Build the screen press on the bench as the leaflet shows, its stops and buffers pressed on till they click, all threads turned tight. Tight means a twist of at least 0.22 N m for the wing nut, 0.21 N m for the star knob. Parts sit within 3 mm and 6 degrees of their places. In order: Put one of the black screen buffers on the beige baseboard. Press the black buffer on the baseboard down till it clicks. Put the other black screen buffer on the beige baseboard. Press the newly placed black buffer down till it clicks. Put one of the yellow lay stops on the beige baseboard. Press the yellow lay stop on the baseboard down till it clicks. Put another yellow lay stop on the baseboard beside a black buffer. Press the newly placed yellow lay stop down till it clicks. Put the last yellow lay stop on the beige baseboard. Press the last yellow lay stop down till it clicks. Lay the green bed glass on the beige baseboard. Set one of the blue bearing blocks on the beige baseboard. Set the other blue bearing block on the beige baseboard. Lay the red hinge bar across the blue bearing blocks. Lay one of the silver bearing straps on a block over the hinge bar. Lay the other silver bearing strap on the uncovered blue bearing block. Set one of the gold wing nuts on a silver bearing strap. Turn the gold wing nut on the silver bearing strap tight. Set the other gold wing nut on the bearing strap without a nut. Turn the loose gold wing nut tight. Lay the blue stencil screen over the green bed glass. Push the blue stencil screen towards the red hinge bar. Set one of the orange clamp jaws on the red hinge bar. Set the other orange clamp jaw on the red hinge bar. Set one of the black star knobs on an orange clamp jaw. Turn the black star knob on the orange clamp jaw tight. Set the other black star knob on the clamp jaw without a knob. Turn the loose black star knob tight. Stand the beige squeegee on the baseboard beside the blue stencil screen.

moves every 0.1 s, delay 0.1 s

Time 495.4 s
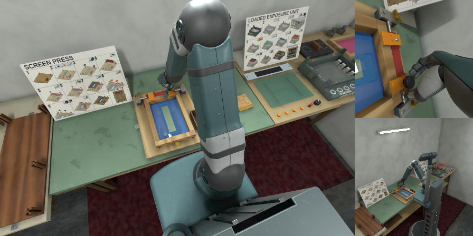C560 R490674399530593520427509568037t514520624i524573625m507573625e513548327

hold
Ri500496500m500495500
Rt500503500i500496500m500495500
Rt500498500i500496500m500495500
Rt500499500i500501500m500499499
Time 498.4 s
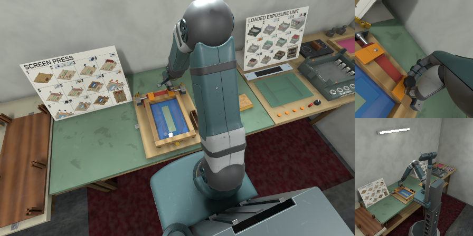C560 R490674399510599495461509592024t512526624i525565625m507565625e514548328

R504500501497518510500
R505500501497523513500
R505500501497524514500
R505500500498521512500t514531488
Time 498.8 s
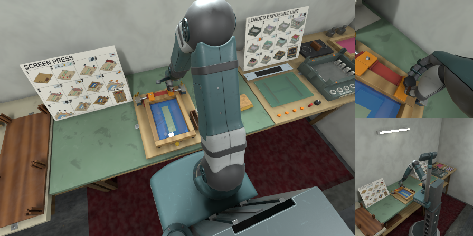C560 R490674399495599491483508598024t512526624i524565625m507565625e515548328

R504501500499516510500
R503501500499510506500
Rt516530488
hold
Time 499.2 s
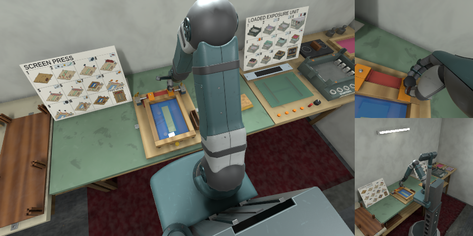C560 R490674399481598492501508600023t511527624i524565625m507565625e516548328

hold
Rt509516496i498493498m499492497
Rt499500500i500499500m500499500
Rt500498500i500502500m500502500
Rt500496500i500504500m500504500
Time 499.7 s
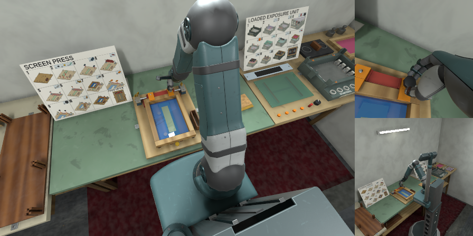C560 R490674399482598492501508600026t510525624i525566625m507566625e516548328

Rt502494500i500507500m500507500
R501501500500500500500t504494500i499508500
Rt504497500i499504500m500503500
Rt503500500
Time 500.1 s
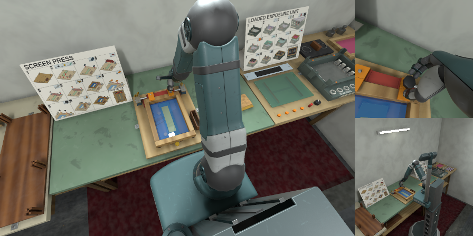C560 R491674399481598492501509600039t513520624i524573625m507573625e516548328

Ri500499500
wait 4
R499501500
hold
R499502500
hold
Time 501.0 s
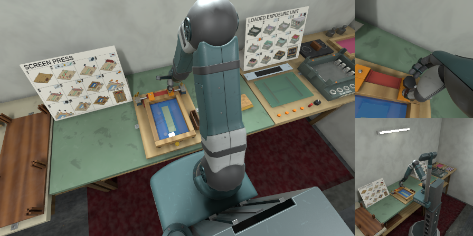C560 R490674399481598492501509600038t515520624i524573625m507573625e516548328

hold
R502495500t500498500i500502500m500502500
R504490501500501500500
R505487501
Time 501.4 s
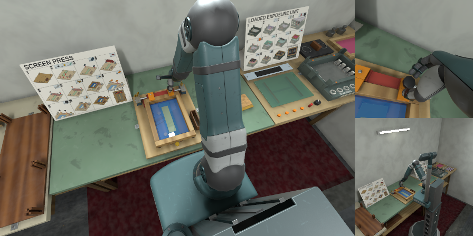C560 R491672399481598492501509600039t515520624i524574625m507574625e516548327

R505488501500501500500
R503493501
hold
hold
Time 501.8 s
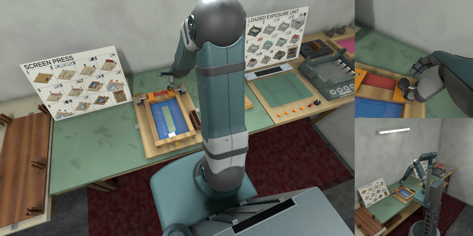C560 R492668400481598492502509600041t515519624i524575625m507575625e518545324

R500486500t500497500i500503500m499503500
R500471500
R500466499m500503500
R500473499
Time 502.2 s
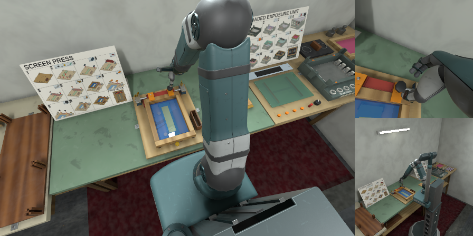C560 R492660400481598492502508600046t515516624i524577625m506578625e519542321

R500485501
R500495501
hold
hold
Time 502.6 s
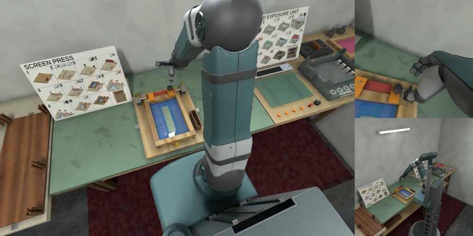C560 R492654400481598492502509600047t515516624i524578625m507578625e520539315

B500500499
B500500494
B500500487
B500500480
R501501500 B500500473
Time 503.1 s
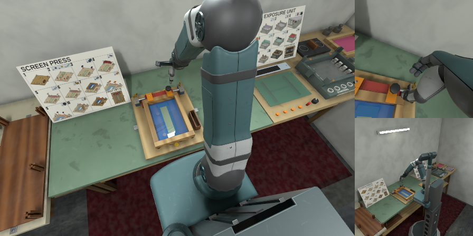C560 R492654400481598492502509600047t515516624i524578625m507578625e520539315

B500500466
B500500460
B500500454
R501501500 B500500448
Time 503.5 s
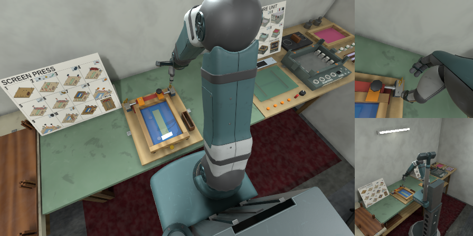C560 R493654400481598492502509600047t515516624i524578625m507578625e519539315

B500500442
B500500437
B500500433
R500501501500501500500 B500500428
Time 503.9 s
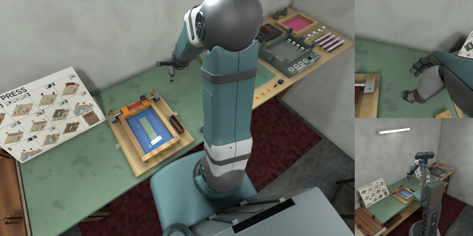C560 R493654400481598492502509600047t515516624i524578625m507578625e519539315

B500500424
R501501500 B501500420
R501501500500500500500 B501500418
B500500415
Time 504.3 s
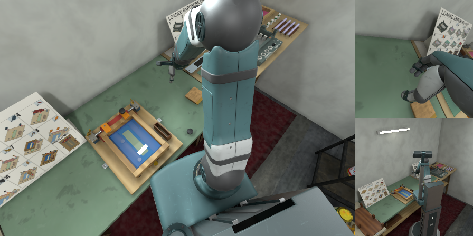C560 R493654400481598492503509600047t515516624i524578625m507579625e519539315

B500500414
R501501499 B500500412
B500500411
B500500410
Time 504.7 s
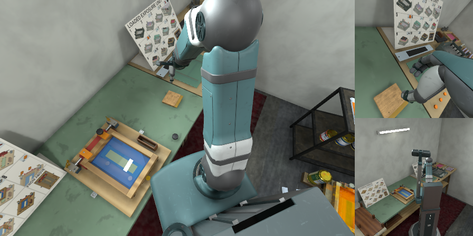C560 R493654400481598492503509600047t515516624i524578625m507579625e519539315

B501500412
B501500412
B500500414
B500500416
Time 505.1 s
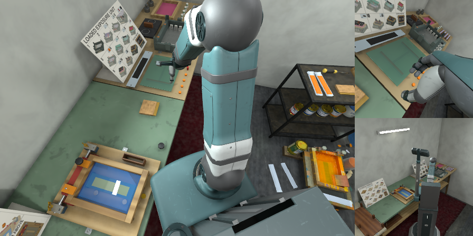C560 R493655400481598492503509600047t515516624i524578625m507579625e519539315

B500500418
R500501500 B500500421
B500500425
B500500429
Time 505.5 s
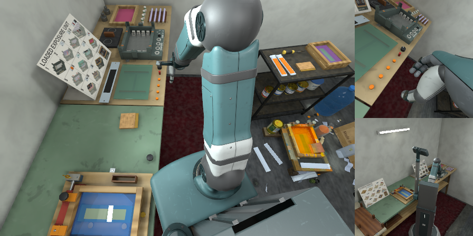C560 R493655400481598492503509600047t515516624i524578625m507579625e519539315

B500500433
R500501500 B500500438
B501500444
B501500449
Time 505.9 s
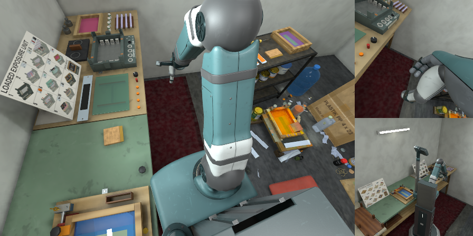C560 R493654400481598492503509600047t515516624i524578625m507579625e519539315

R500501500 B500500455
R500501500 B500500461
B500500468
B500500475
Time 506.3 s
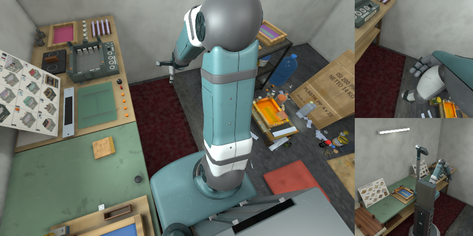C560 R493654400481598492503509600047t515516624i524578625m507579625e520539315

R499501500 B500500482
B500500488
hold
hold
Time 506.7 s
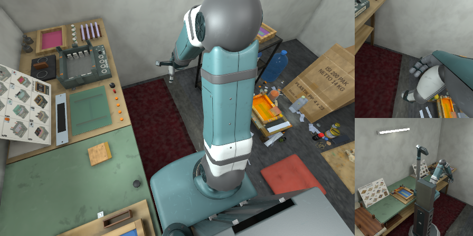C560 R492654400481598492503509600047t515516624i524578625m507579625e520539315

hold
B499500500
B494500500
B484500501
B472500502
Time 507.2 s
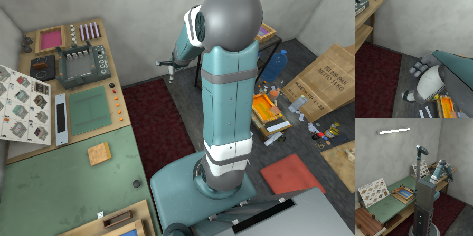C560 R493655400481598492503509600047t515516624i524578625m507579625e520539315

B461500503
B451500503
B443500503
B437500503
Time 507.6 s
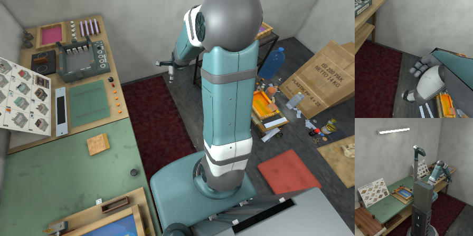C560 R492654400481598492503509600047t515516624i524578625m507579625e520539315

B433500504
B431499504
B432499504
B434500502
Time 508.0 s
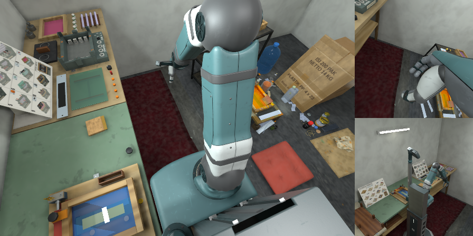C560 R492654400481598492503509600047t515516624i524578625m507579625e520539315

B438500500
B446500501
B455500502
B465500502
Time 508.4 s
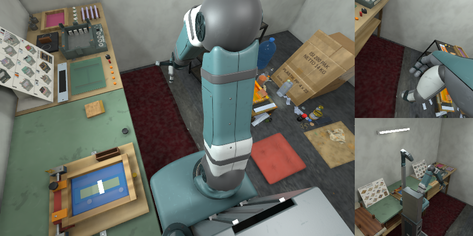C560 R492654400481598492503509600047t515516624i524578625m507579625e520539316

B476500501
B488500500
hold
hold
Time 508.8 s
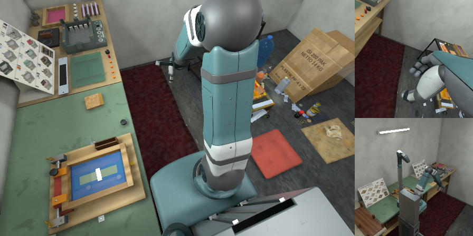C560 R492654400481598492503508600047t515516624i524578625m507579625e520539316

hold
hold
hold
hold
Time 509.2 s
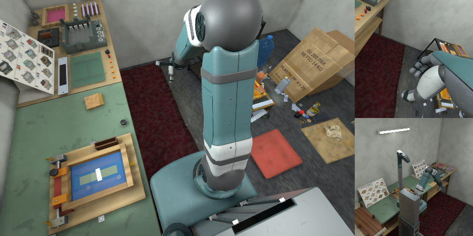C560 R492654400481598492503509600047t515516624i524578625m507579625e520539315

R491502494500496499500
R481504486501492499500
R469509478502488498500
R461514473502484497500
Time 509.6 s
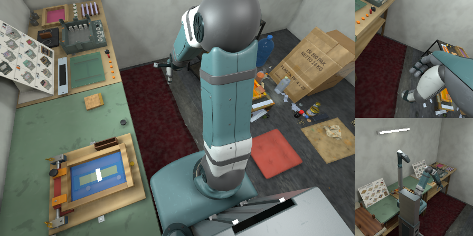C560 R489655397483598492498508600047t515516624i524578625m507579625e519539314

R456517470502482497500
R454518468503482497500
R453519468503482498500
R453520467503481497500
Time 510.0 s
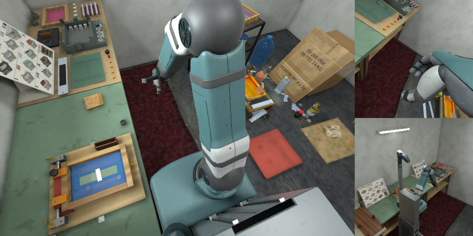C560 R473661386489599492474505597047t515516624i524578625m507579625e513540314

R453520467503481497500
R454520467503482498500
R454521467503482498500
R454521467503482498500
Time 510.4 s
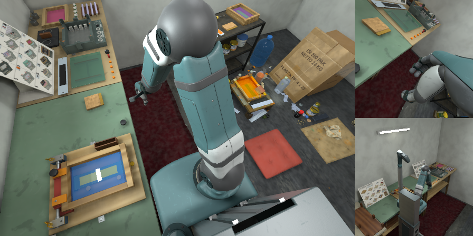C560 R455669373495600494450502586047t515516624i524578625m507579625e503543314

R456521468503483498500
R460520471503484499500
R468518477503488499500
R477515483502492500500
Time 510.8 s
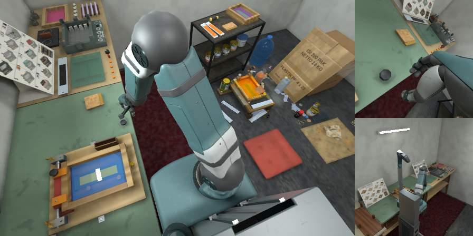C560 R438677361500600498430501571047t515516624i524578625m507579625e492548314

R487508490501496500500
hold
hold
R500501499500500500500
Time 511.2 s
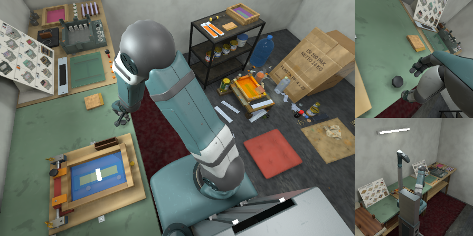C560 R432680357500600500425500566047t515516624i524578625m507579625e487551314

R499503499
R495508496500499500500
R492513493500498500500
R492516493500498500500
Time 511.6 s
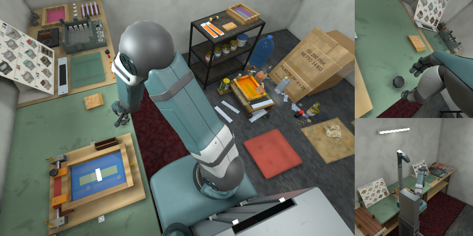C560 R431681356500600500424500565047t515516624i524578625m507579625e486552314

R495517495
R498516497500499500500
R499514499
R500510499
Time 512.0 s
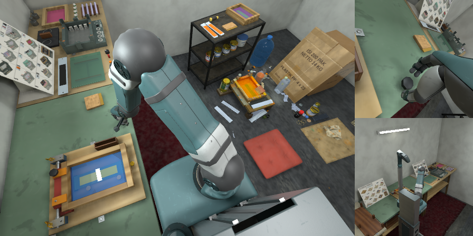C560 R429688354500600500423500563047t515516624i524578625m507579625e482556315

hold
hold
hold
R500491500
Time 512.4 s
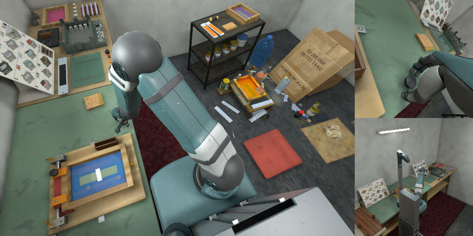C560 R429690354500600500423500563047t515516624i524578625m507579625e481558316

R500482501
R500479500
R500483500
R500490500500500500500
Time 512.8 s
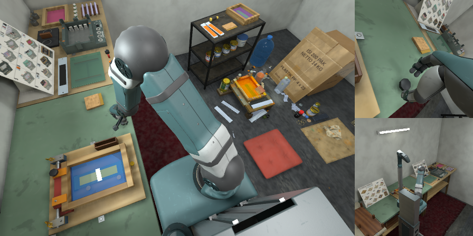C560 R429683354500600500423500563047t515516624i524578625m507579625e484553314

hold
hold
hold
R500511501
R500520501
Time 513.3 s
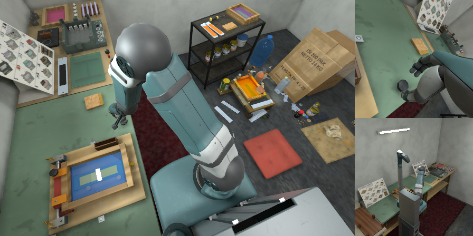C560 R429681354500600500423500563047t515516624i524578625m507579625e485552313

R500523501
R501519500
R501511500
hold
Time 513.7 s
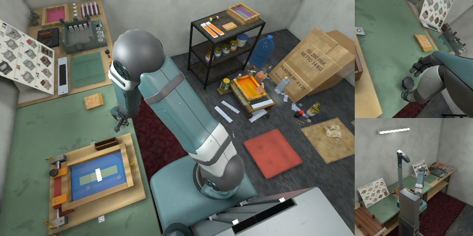C560 R429689354500600500423500563047t515516624i524578625m507579625e481557316

hold
hold
R500492500
R500483500
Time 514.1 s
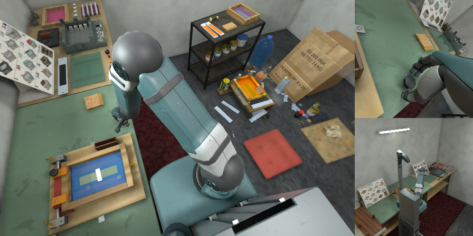C560 R429690354500600500423500563047t515516624i524578625m507579625e481557316

R500479500
R501483499
R500490500
hold
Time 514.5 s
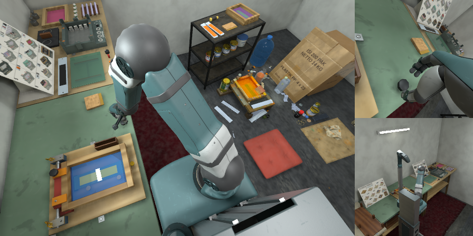C560 R429682354500600500423500563047t515516624i524578625m507579625e485552313

hold
hold
R500511500
R500520500
R500523501
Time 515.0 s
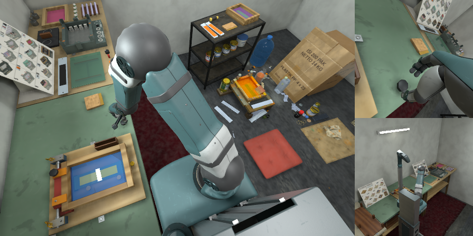C560 R429682354500600500423500563047t515516624i524578625m507579625e484552313

R500520500
R501512500
hold
hold
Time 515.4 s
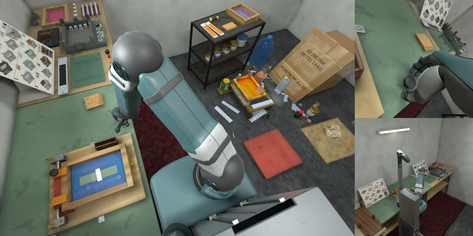C560 R429690354500600500423500563047t515516624i524578625m507579625e481558316

hold
R500492500
R500483500
R500479500
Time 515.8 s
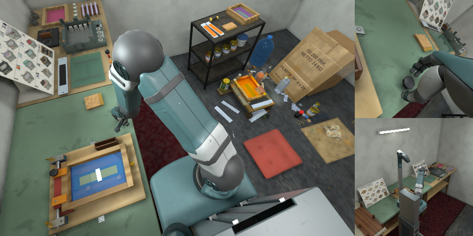C560 R429688354500600500423500563047t515516624i524578625m507579625e482557316

R501482499
R500490500
hold
hold
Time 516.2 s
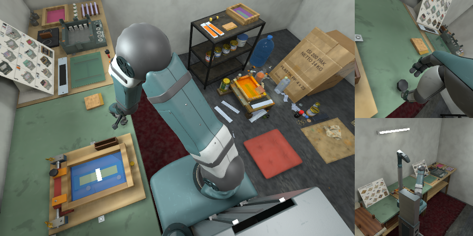C560 R429681354500600500423500563047t515516624i524578625m507579625e485552313

R500501500
R500502500
R500510500
R500519500
R500522500
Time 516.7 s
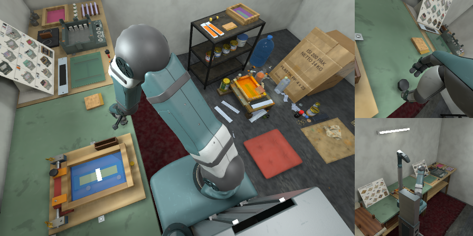C560 R429684354500600500423500563047t515516624i524578625m507579625e484553314

R500519500
R501511500
R501505500
hold
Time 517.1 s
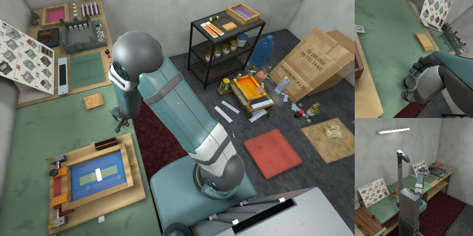C560 R429690354500600500423500563047t515516624i524578625m507579625e481557316

R500501500
R500499500
R500492500
R500484500
R500480500
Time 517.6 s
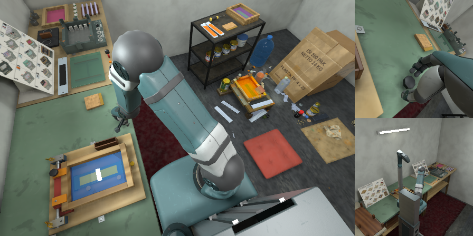C560 R429688354500600500423500563047t515516624i524578625m507579625e482556316

R500483500
R500490500
hold
hold
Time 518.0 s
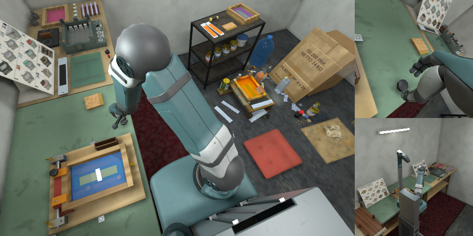C560 R429681354500600500423500563047t515516624i524578625m507579625e485552313

hold
R500511500
R500520500
R500523500
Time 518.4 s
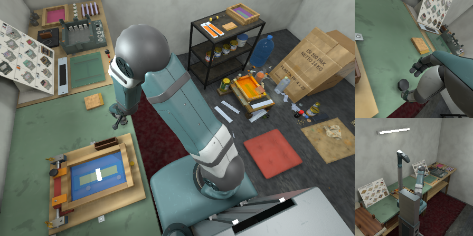C560 R429684354500600500423500563047t515516624i524578625m507579625e484553314

R500519500
R501511500
hold
hold
